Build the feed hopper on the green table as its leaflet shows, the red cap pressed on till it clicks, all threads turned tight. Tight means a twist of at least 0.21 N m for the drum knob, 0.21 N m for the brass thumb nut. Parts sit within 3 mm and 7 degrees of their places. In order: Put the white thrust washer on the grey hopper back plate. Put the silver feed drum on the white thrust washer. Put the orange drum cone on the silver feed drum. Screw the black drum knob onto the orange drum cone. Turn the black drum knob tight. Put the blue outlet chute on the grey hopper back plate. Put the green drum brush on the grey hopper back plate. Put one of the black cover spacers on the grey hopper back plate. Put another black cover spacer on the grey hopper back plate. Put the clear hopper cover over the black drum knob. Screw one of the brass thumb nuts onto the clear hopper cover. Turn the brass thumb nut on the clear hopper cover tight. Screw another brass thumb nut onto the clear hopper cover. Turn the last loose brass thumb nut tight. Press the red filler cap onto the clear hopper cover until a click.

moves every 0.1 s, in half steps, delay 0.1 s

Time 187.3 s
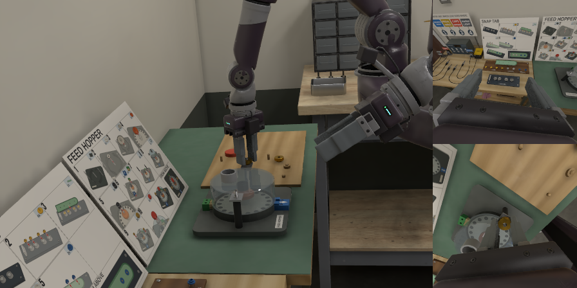C521 R505652616500600500593500536027e534530617 L531594475414551500513522597094e598505506

R503498503500618500500
R503498503500616500500
R503498503500616500500
R503498503498618499500
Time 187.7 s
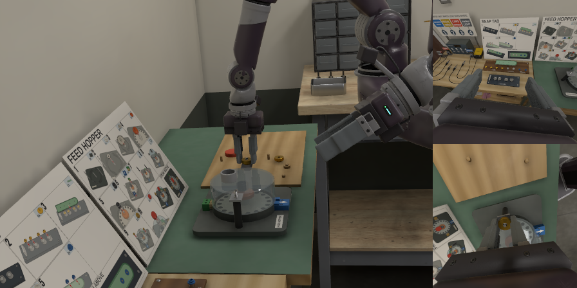C521 R505652616499600500589501455027e534530617 L531594475414551500513522597094e598505506

R503498503498618499500
R503498503500616500500
R501498503500616500500
R501498503498618499500
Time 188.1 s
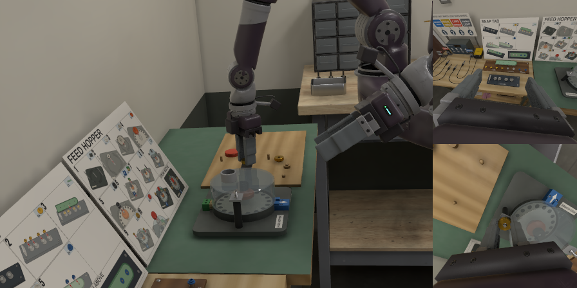C521 R505652616500600501527501404027e534530617 L531594475414551500513522597094e598505506

R501498503498618499500
R501498503500618500500
R501498503500616500500
R501498503500618500500
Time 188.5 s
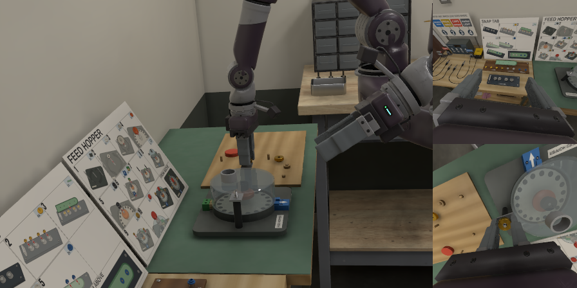C521 R505652616500600500446500416028e534530617 L531594475414551500513522597094e598505506

R503498503500610500510
R503500503500570500500
R501500503500528500500
hold
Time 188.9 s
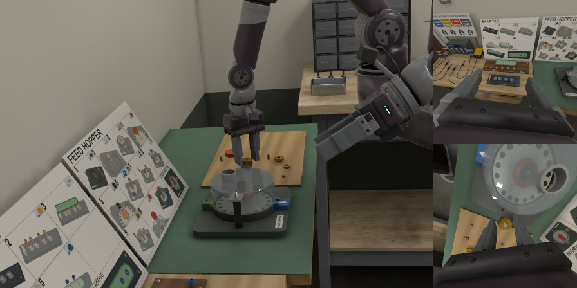C521 R505652616501600500407501463038e534531618 L531594475414551500513522597094e598505506

R502498501
hold
hold
R502498501
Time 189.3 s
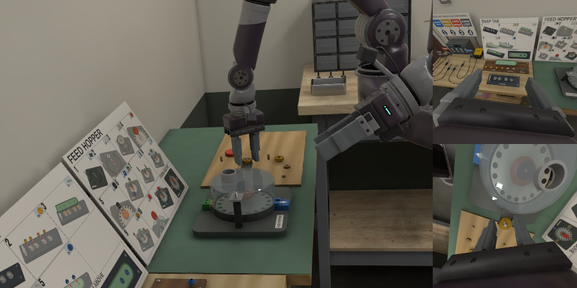C521 R505652616500600500407500464038e534531618 L531594475414551500513522597094e598505506

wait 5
R502498501499454502500
R502498501500406500500
R502498501500386500500
R502498501500384500500
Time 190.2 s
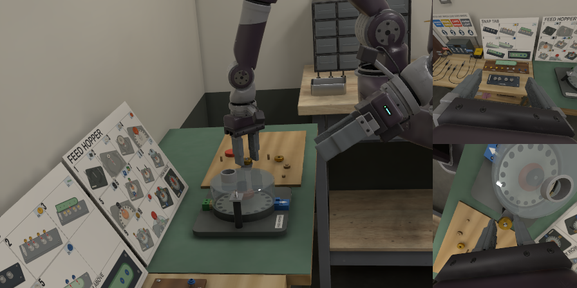C521 R505652616500600500430500429038e534531617 L531594475414551500513522597094e598505506

R502498501500384500500
R502498501502384501500
R502500501502384501500
R502500501500392500500
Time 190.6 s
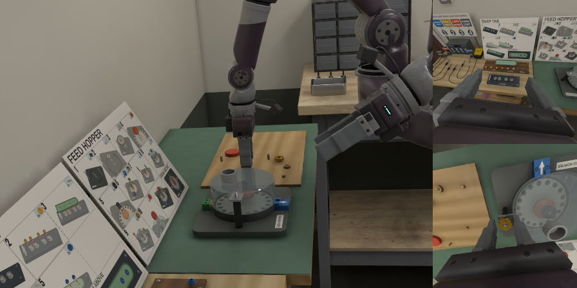C521 R505651616500600500506500400038e534530617 L531594475414551500513522597094e598505506

R502498501500430500500
R501498503500474500500
R501498503500496500500
hold
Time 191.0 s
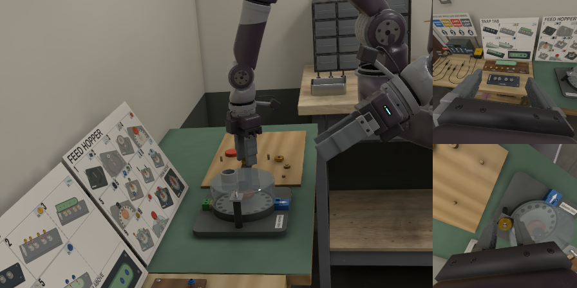C521 R505652616500600500546500411038e534530617 L531594475414551500513522597094e598505506

R502498501
R504496501
R504480501
R504464506500498500504
R511462518500488500500
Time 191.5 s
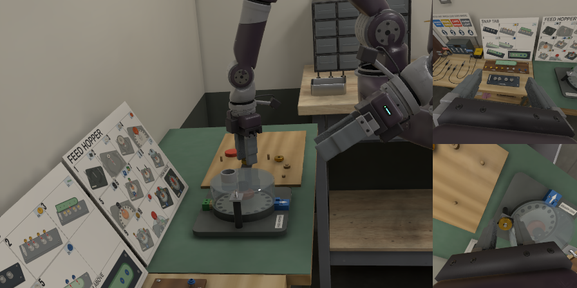C521 R505649616500600500546500411039e536528618 L531594475414551500513522597094e598505506

R520474534500476500500
R524486548500466500500
R526494555500462500500
R527496558503462499500
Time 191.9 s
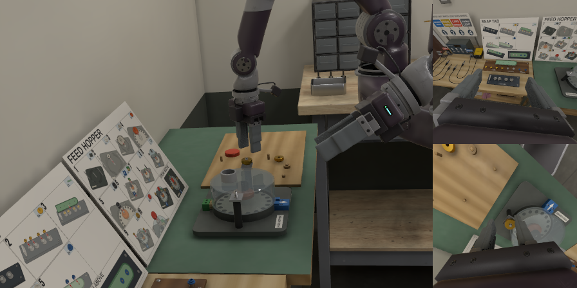C521 R508644622500600500559500419042e539524622 L531594475414551500513522597094e598505506

R527498558503462499500
R530500556502462501500
R530504556500462500500
R530506556500460500500
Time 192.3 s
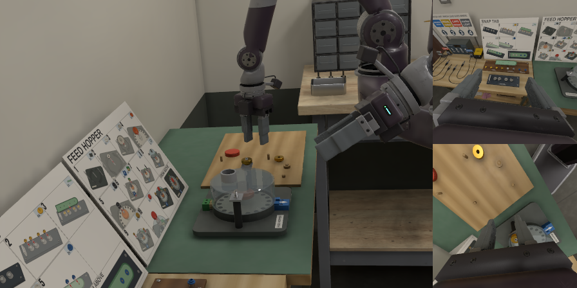C521 R514644634500600500579500438042e542523629 L531594475414551500513522597094e598505506

R528512556503460499500
R527516558503460499500
R527520558502462501500
R527522558502462501500
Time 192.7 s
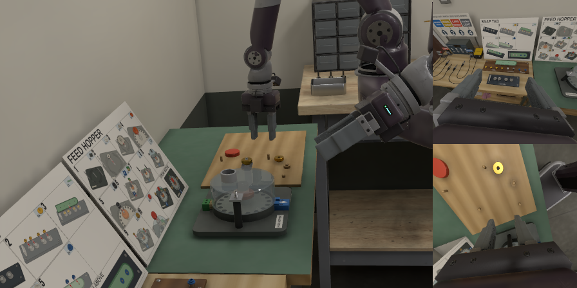C521 R520647647500600500594500467042e543525640 L531594475414551500513522597094e598505506

R528526556502462501500
R528530556503460499500
R528532556503460499500
R529532558502460501500
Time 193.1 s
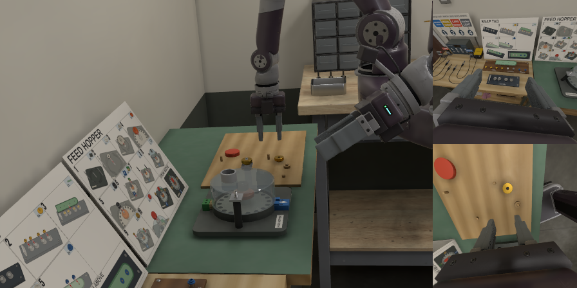C521 R525653658500600500600500494042e544529649 L531594475414551500513522597094e598505506

R528532556502464501500
R523534544502470501500
R515532530500478500500
R508522515
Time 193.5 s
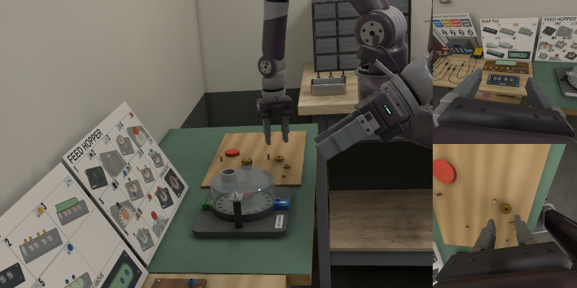C521 R530660668500600500598500518042e545536658 L531594475414551500513522597094e598505506

hold
R502502501502500501500
hold
hold
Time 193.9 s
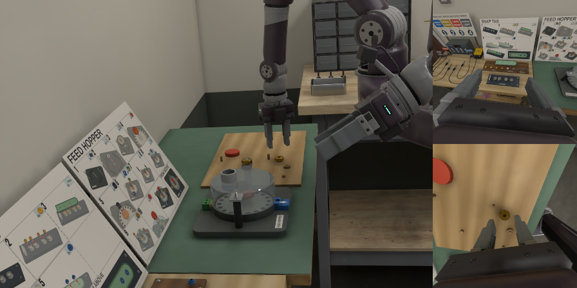C521 R531662669500600500598500521042e545537659 L531594475414551500513522597094e598505506

hold
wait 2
R501498498
hold
R501498498
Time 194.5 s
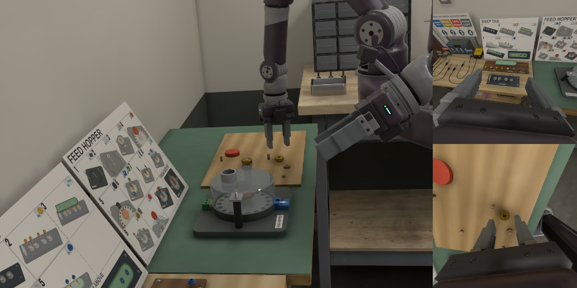C521 R531662669500600500598500521042e544537659 L531594475414551500513522597094e598505506

hold
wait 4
R502512501
R502528501
R503540499
